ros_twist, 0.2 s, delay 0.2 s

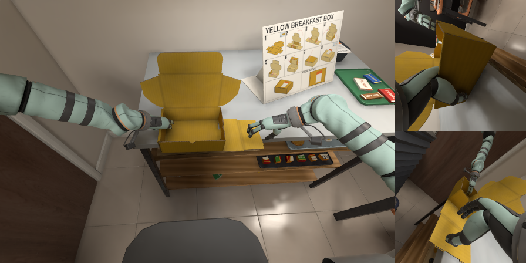R 425 -247 916, 9 20 -98, 17 96 21, 51, tips 13 8 104, 18 71 106, 3 71 105. L 517 95 880, 52 4 -85, -8 100 0, 5, tips 10 -33 104, 18 -50 104, 4 -51 106. Base. Camera 111 -6 1403, 58 -4 -81, -7 -100 0

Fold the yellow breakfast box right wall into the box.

right_twist: {linear: {x: -0.023, y: -0.136, z: -0.081}, angular: {x: 0.62, y: 0.01, z: 0.12}}
right_gripper: {position: 0.050}
right_thumb: {thumb_x: 0.000, thumb_y: 0.000, thumb_z: 0.000}
right_index: {index_x: 0.000, index_y: 0.000, index_z: 0.000}
right_middle: {middle_x: 0.000, middle_y: 0.000, middle_z: 0.000}
left_twist: {linear: {x: 0.000, y: 0.000, z: 0.000}, angular: {x: 0.00, y: 0.00, z: 0.00}}
left_gripper: {position: 0.000}
left_thumb: {thumb_x: 0.000, thumb_y: 0.000, thumb_z: 0.000}
left_index: {index_x: 0.000, index_y: 0.000, index_z: 0.000}
left_middle: {middle_x: 0.000, middle_y: 0.000, middle_z: 0.000}
cmd_vel: {linear: {x: 0.000, y: 0.000}, angular: {z: 0.00}}
